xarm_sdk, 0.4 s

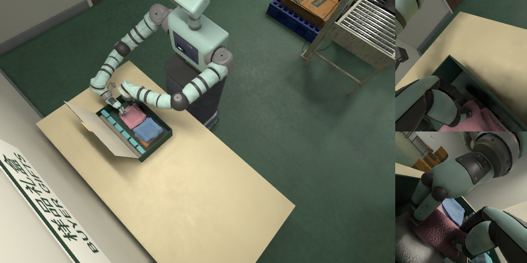R 558 -62 70, 1 39 -92, 1 92 39, 3, tips 14 35 102, 15 52 106, 3 49 105. L 480 -62 69, 0 39 -92, 1 92 39, 5, tips 13 -31 104, 16 -47 104, 3 -49 105. Base. Camera 782 624 1257, -34 -23 -91, -68 73 7
right.set_servo_cartesian([558.0, -62.0, 70.2, 157.0, 0.1, 179.5])
right.set_gripper_position(27)
right.move_thumb(13.8, 35.3, 102.2)
right.move_index(14.6, 52.2, 105.6)
right.move_middle(2.7, 48.7, 104.7)
left.set_servo_cartesian([479.8, -61.9, 69.1, 157.0, -0.3, 179.6])
left.set_gripper_position(51)
left.move_thumb(12.7, -30.7, 103.8)
left.move_index(16.2, -47.2, 104.2)
left.move_middle(3.3, -49.1, 104.5)
base.move(0.0, 0.0, 0.0)

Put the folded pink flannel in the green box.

right.set_servo_cartesian([557.7, -70.6, 61.2, 156.0, 0.2, 179.7])
right.set_gripper_position(0)
right.move_thumb(15.9, 55.6, 92.2)
right.move_index(16.6, 31.8, 97.0)
right.move_middle(3.9, 41.4, 101.3)
left.set_servo_cartesian([480.1, -71.0, 60.5, 156.2, 0.1, 179.6])
left.set_gripper_position(0)
left.move_thumb(16.2, -56.5, 91.5)
left.move_index(16.6, -32.1, 97.4)
left.move_middle(4.2, -41.1, 100.8)
base.move(0.0, -0.1, 0.0)
